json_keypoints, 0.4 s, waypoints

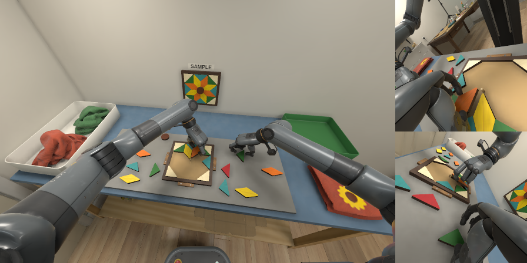R 545 -217 34, -1 0 -100, 43 90 -1, 25, tips 17 18 108, 27 75 109, 6 44 75, -13 40 66. L 554 0 45, 0 0 -100, 67 75 -1, 19, tips 16 -22 108, 26 -70 109, 6 -45 64, -14 -42 56. Base. Camera 130 -1 632, 68 0 -73, -1 -100 0
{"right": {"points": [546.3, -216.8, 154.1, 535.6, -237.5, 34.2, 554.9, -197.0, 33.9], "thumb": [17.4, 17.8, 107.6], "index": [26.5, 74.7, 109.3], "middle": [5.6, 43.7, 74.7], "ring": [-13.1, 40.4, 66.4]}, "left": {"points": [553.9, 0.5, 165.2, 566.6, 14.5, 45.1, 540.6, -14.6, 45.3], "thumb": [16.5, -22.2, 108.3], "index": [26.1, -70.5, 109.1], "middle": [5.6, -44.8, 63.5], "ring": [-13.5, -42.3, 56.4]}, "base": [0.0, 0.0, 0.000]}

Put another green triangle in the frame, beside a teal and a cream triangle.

{"right": {"points": [546.1, -215.4, 142.9, 535.4, -236.3, 23.0, 554.6, -195.3, 22.7], "thumb": [17.5, 17.9, 107.6], "index": [26.1, 74.0, 109.3], "middle": [5.6, 43.7, 73.9], "ring": [-13.2, 40.4, 66.5]}, "left": {"points": [554.8, 2.7, 153.8, 562.5, 11.1, 33.7, 546.5, -6.8, 33.9], "thumb": [18.5, -29.2, 105.3], "index": [25.1, -64.2, 106.9], "middle": [5.6, -44.9, 63.4], "ring": [-13.5, -43.3, 56.4]}}
